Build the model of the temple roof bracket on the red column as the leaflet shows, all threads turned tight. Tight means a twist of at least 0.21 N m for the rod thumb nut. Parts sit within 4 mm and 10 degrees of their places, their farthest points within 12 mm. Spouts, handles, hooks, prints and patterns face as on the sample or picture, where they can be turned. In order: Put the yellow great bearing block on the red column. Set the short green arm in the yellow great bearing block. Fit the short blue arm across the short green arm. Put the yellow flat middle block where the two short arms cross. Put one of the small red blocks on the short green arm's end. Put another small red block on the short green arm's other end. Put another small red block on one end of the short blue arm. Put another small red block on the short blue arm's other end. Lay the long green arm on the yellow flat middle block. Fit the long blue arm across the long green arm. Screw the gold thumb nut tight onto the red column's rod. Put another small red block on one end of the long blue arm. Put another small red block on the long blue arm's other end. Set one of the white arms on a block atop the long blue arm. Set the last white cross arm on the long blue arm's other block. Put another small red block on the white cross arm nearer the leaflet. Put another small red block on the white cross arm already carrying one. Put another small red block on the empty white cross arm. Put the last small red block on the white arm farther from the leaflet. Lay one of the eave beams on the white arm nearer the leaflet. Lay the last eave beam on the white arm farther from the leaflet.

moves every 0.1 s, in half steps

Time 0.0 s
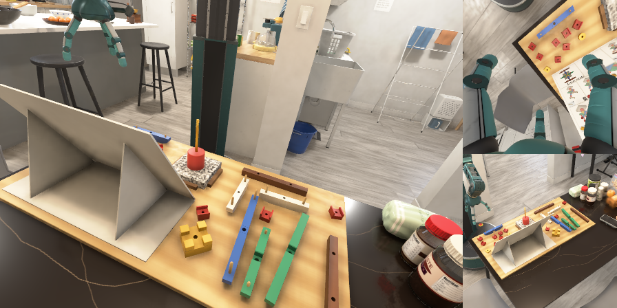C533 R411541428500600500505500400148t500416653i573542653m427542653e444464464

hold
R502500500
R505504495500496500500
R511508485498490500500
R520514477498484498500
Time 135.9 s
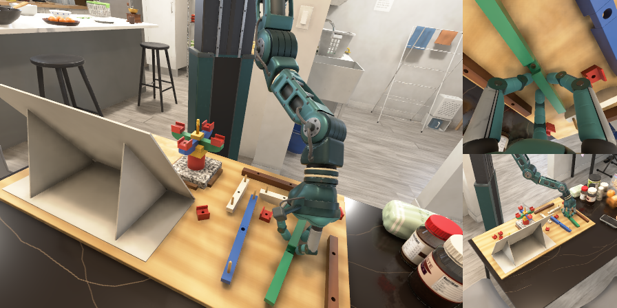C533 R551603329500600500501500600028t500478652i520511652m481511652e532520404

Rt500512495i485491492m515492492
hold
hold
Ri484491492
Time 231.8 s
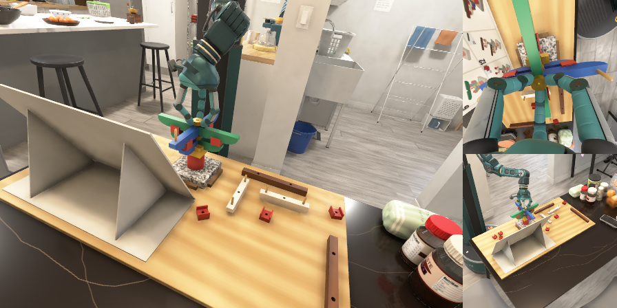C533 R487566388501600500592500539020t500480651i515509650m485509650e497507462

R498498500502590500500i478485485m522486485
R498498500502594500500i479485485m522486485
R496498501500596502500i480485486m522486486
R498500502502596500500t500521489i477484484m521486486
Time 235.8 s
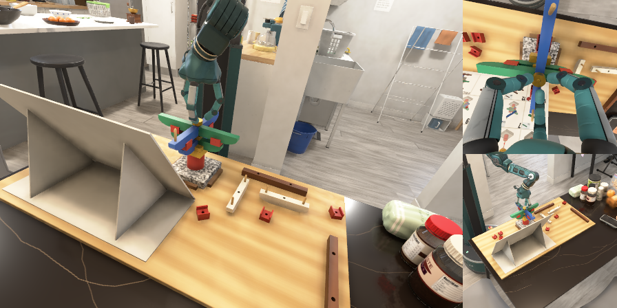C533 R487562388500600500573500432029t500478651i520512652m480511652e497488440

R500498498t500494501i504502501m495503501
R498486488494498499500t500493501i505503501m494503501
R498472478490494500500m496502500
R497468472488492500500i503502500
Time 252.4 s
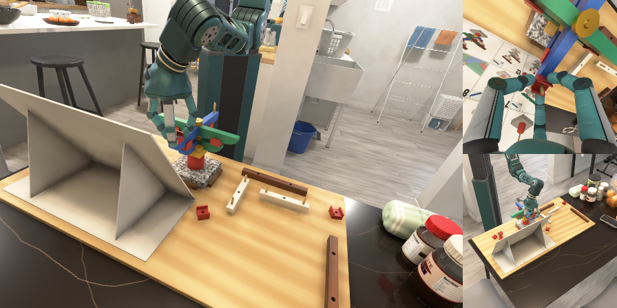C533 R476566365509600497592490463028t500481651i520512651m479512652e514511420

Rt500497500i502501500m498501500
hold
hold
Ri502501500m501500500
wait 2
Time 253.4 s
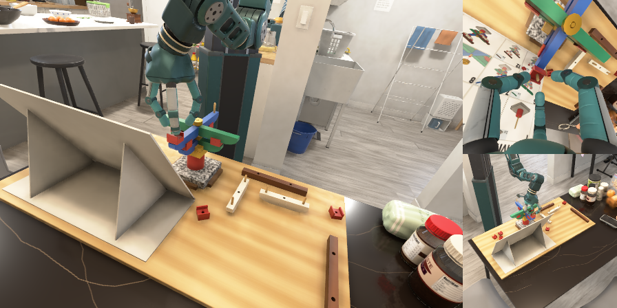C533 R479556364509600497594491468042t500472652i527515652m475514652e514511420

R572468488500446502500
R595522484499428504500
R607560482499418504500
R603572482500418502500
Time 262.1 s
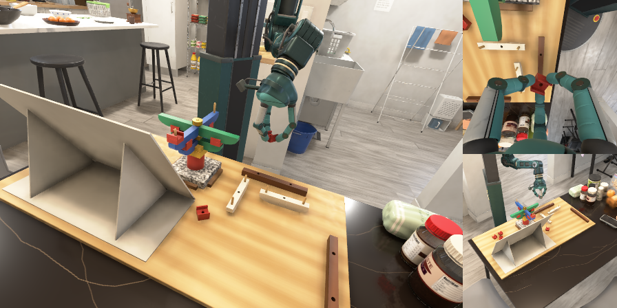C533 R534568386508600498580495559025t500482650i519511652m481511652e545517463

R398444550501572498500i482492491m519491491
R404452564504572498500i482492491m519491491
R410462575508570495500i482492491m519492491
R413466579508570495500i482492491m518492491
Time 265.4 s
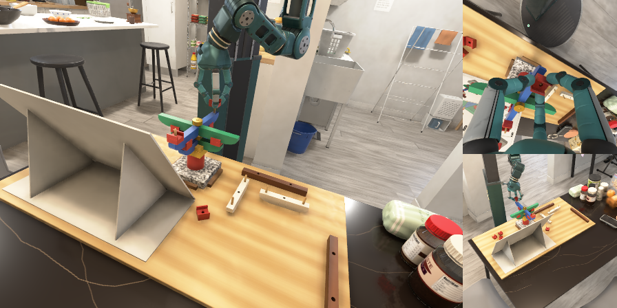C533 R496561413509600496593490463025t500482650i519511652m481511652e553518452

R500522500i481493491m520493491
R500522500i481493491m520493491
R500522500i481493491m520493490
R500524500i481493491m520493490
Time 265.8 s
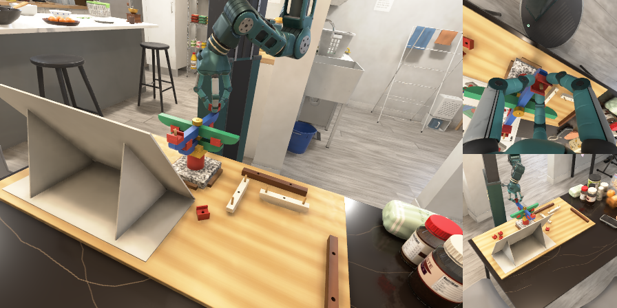C533 R496564413509600496593490463025t500482650i519511652m481511652e554518453

R500524500i481493491m520493491
R500522500i481493491m519494491
R500516500i481493491m519494491
Ri481493491m519494491
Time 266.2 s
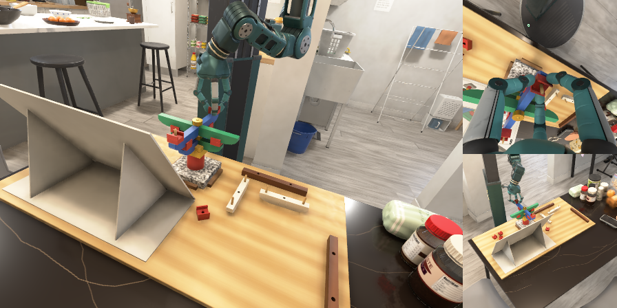C533 R496566413509600496593490464024t500482650i519511652m481511651e554518453

R500508500i481493491m519494491
R500504500i481493491m519494491
R500502500i481493491m519494491
R500500500i481493491m519494491
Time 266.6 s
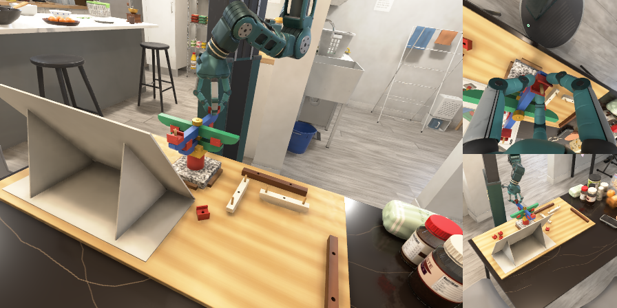C533 R496566413509600496593490463025t500482650i519511652m481511651e554518453

R502500501i481493491m519494491
Ri481493491m519494491
Ri481493491m519494491
Ri481493491m520494491
Rt500503499i485495494m515495494
Rt500501499i495498498m505498498
Rt500499500i501500500m499500500
Rt500499500
Rt500498500i501501500m499501500
Rt500497500i502501500m499501500
R501500498i502501500m498501500
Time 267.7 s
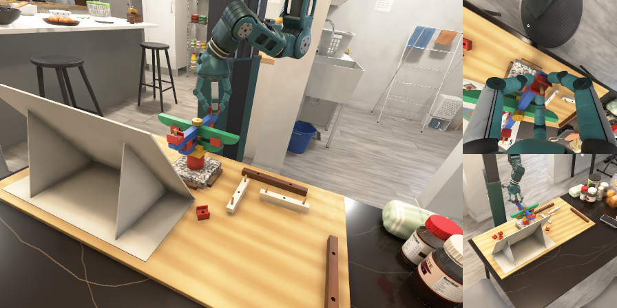C533 R496566413509600496593490463031t500478651i521512652m478513652e554518453

hold
hold
hold
R500474500t500496501i503502500m497502500
R503446499t500494501
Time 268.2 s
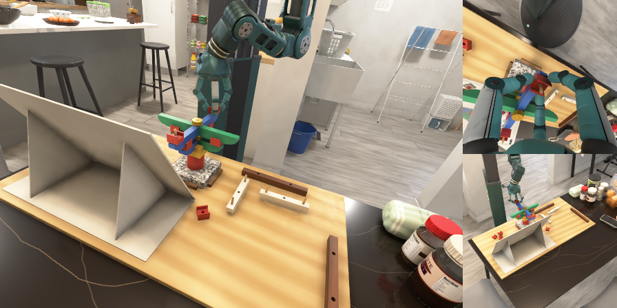C533 R496565413509600496592490463034t500477651i523513652m477514652e554518453

R524428496499496502500t500494501
R550434490501490503500t500496501
R571468475499480504500m500500501
R582508455497474505500
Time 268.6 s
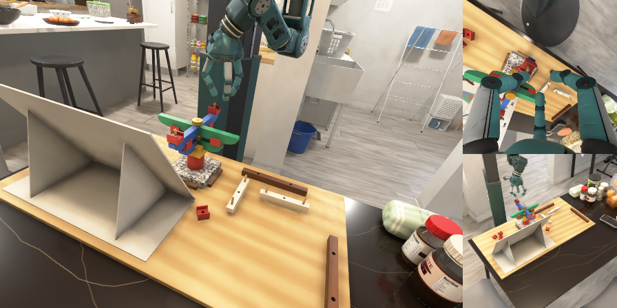C533 R504553410507600496595492470042t500471652i525515652m474515652e554518457

R582536436494468506500
R580550425492464505500i501500500
R583566435496460502500
R588580450503460502500
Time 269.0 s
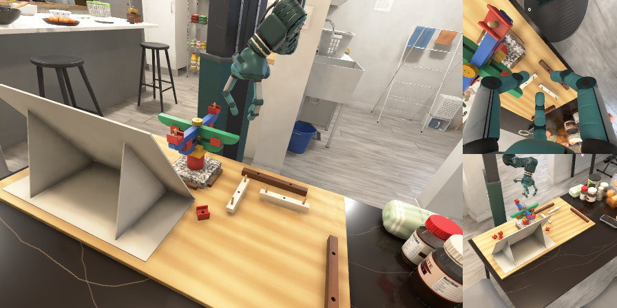C533 R521562397504600495600496494042t500471652i526515652m474515653e548517463

R583584449506464502500
R576580435503470502500
R569574416501478503500
R562568405501484503500
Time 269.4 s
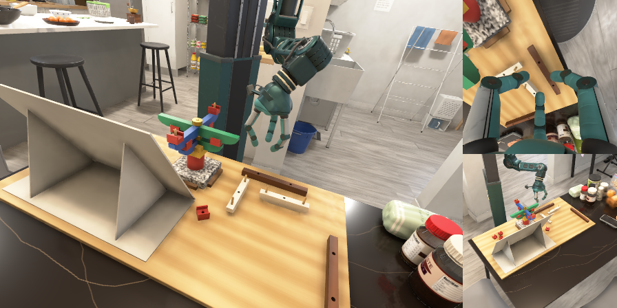C533 R537578385502600499599499515042t500471652i526515652m475515653e543519453

R554562402502490501500
R546554408
R534542422499498502500
R526532438499500502500
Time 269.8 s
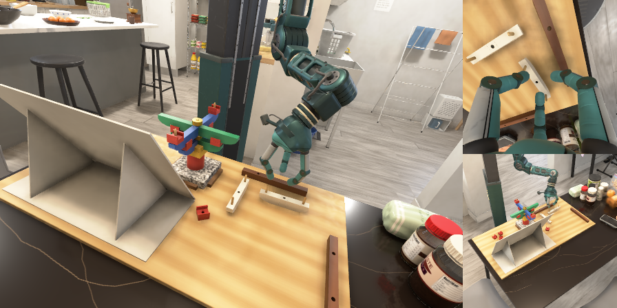C533 R546589366500600500598500520042t500471652i526515652m475515653e547518432

R516522458
R510514471
R504506486
hold
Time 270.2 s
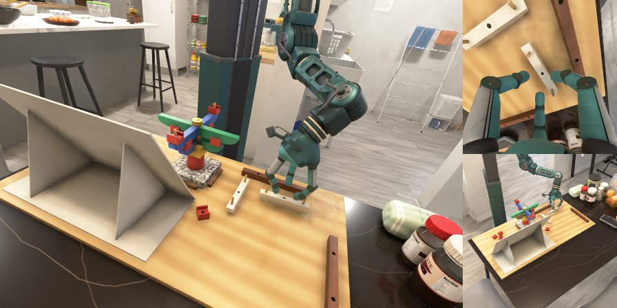C533 R549593359500600500598500520042t500471652i526515652m475515653e550517424

hold
hold
hold
R501518498500502500500
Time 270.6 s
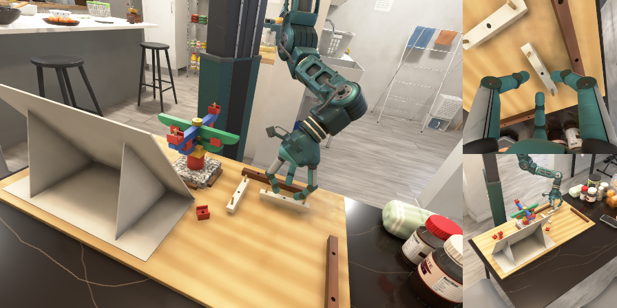C533 R549593360500600500598500520042t500471652i526515652m475515653e550517424

R499534497
R499538497
R500532500
R500526500
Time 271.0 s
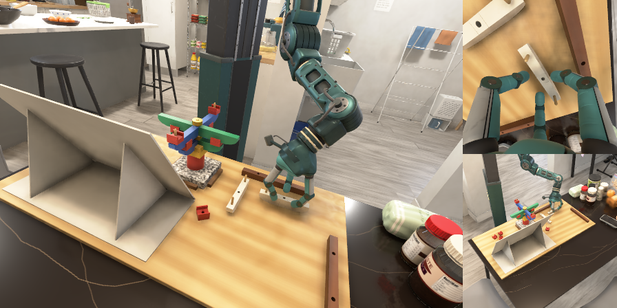C533 R549599359500600500598500519042t500471652i526515652m475515653e551516421

R500520500
R501514503
R501510506
hold
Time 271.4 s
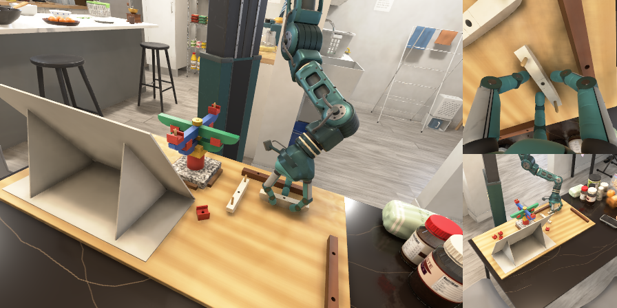C533 R549603360500600500598500519042t500471652i526515652m475515653e551515420

hold
R500500500
hold
Rt500502500i498499500m503498499
Rt500508500i493496500m508495499
Rt500506500i495497500m504497500
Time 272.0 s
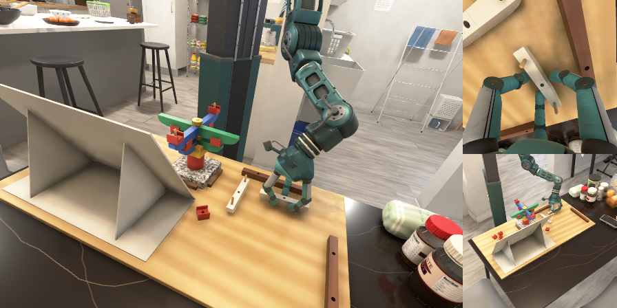C533 R549603360500600500598500519033t500475652i522513652m479512652e551515420

Rt500504499i495497498m506497498
Rt500501500i499499500m501499500
Rt500504500i497498500m503498500
Ri498499501
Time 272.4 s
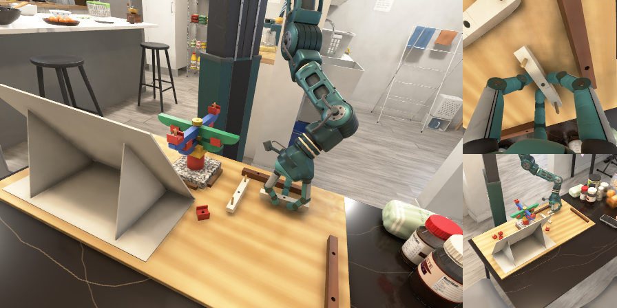C533 R549603360500600500598500519027t500479652i519511652m482511652e551515420

Rt500504500i497498500m503498500
Rt500503499i495497498m504497498
Rt500507496i489494494m510494494
Rt500510494i484491491m514492492
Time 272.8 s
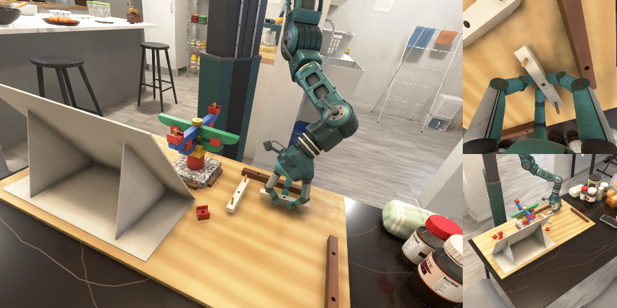C533 R549603360500600500598500519020t500483651i519511652m486508650e551515420

hold
hold
R500484500
R499464497
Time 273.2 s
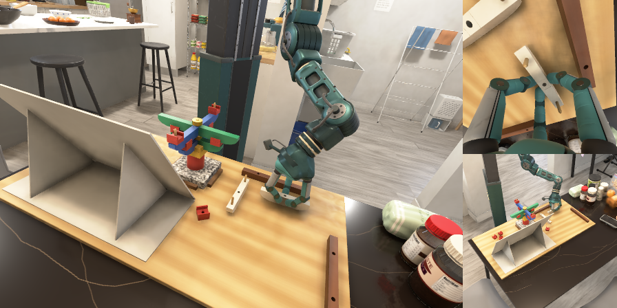C533 R549601360500600500598500519017t500485649i519511652m488507649e551516421

R498436484500494500500t500505498
R497412467502490501500
R495396453502484501500
R494390443503482499500
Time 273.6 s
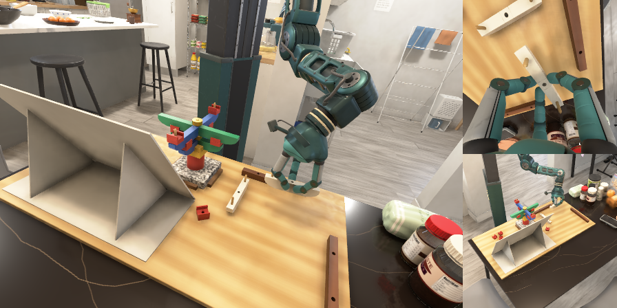C533 R548583353500600500596500527017t500486649i519511652m488507649e550516421

R494390439503480499500
R494390439503480499500
R493394441502480501500
R494398443500480500500
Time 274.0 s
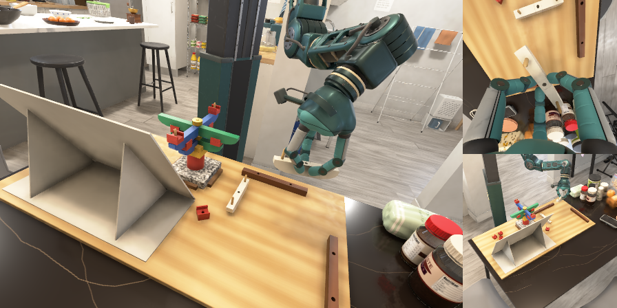C533 R547561340500600502592500540017t500486649i519511652m488507649e551513412

R494410451501482498500
R496424459503486499500
R496444469502490501500
R497462479500492500500
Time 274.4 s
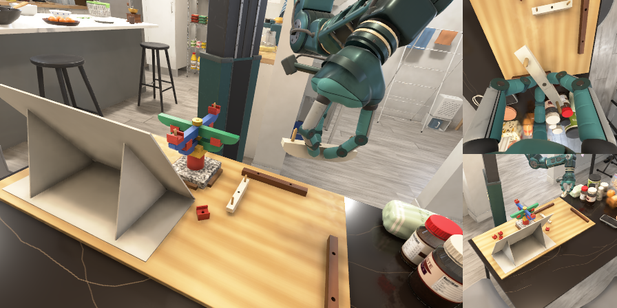C533 R546547333500600503587499549017t500486649i519511652m488507649e551508403

R499482490
hold
hold
hold
hold
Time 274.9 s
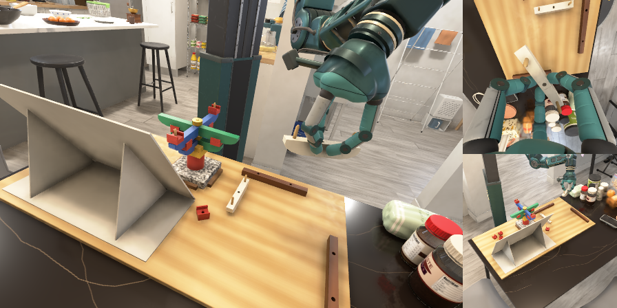C533 R546545332500600503587499550017t500486649i519511652m488507649e551507401

B499500499
B494500491
B485500476
R496498502 B474501457
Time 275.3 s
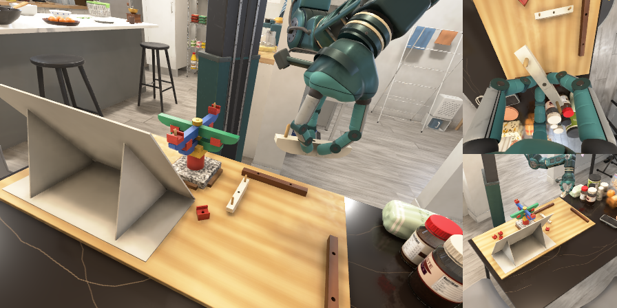C533 R540546333500600503588499547017t500486649i519511652m488507649e548507402

B465502440
R488496505 B458503429
B455503425
B454504426
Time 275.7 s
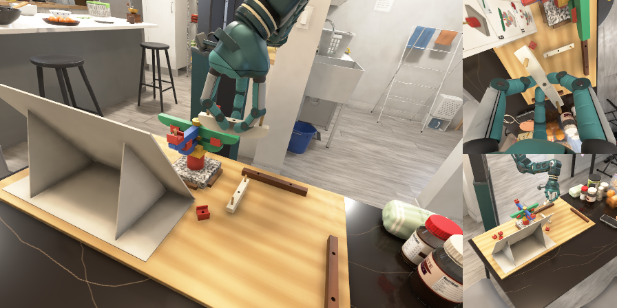C533 R503545347501600503596498529017t500486649i519511652m488507649e527507411

B458503431
B464503441
B473502456
B483501473
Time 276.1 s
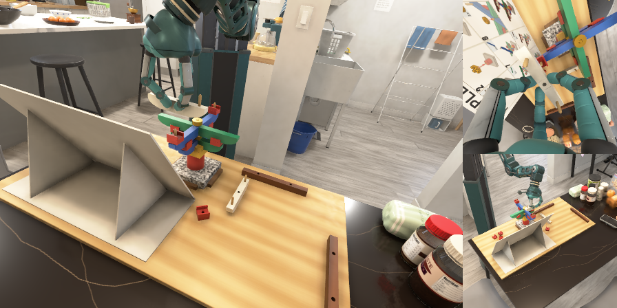C533 R476545362501600502599498514017t500486649i519511652m488507649e509507423

R505502495
R507502493
hold
hold
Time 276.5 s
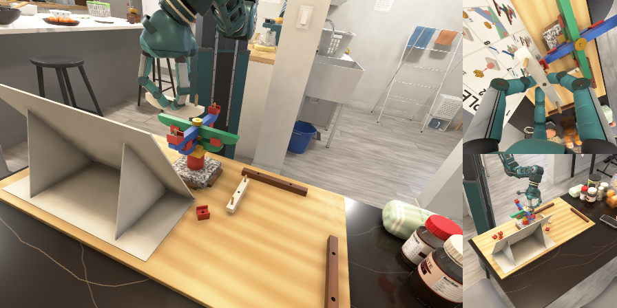C533 R476545362501600503599499513017t500486649i519511652m488507649e507507425

hold
R497498506
hold
hold
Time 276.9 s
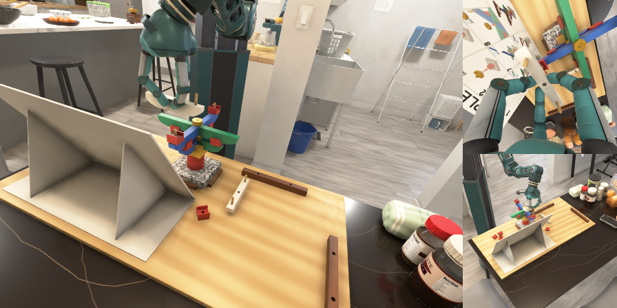C533 R476545363501600502599499513017t500486649i519511652m488507649e507507425

hold
hold
R502516500
R502532502
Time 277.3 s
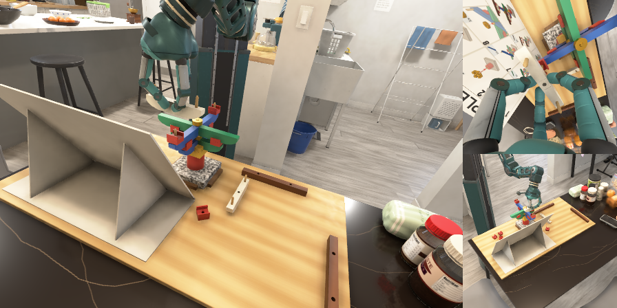C533 R477547362501600503599499513017t500486649i519511652m488507649e507508425

R502538502
R502530500
R502518498500498500500
hold
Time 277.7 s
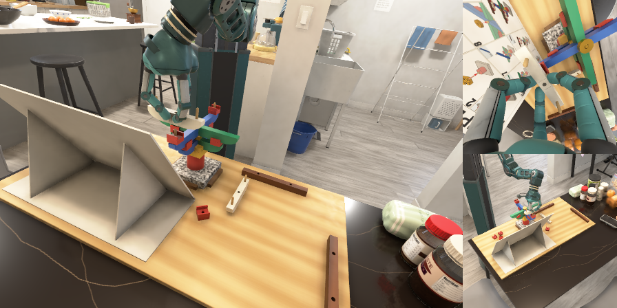C533 R477553362501600503599498514017t500486649i519511652m488507649e508508426

hold
hold
hold
R498506498505502497500
R496512497509504494500
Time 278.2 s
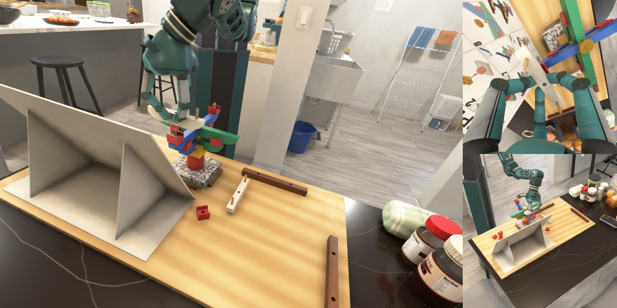C533 R477553362502600504599498514017t500486649i519511652m488507649e508508426

R496512497507504493500
R498510498
R500512500
R500512500
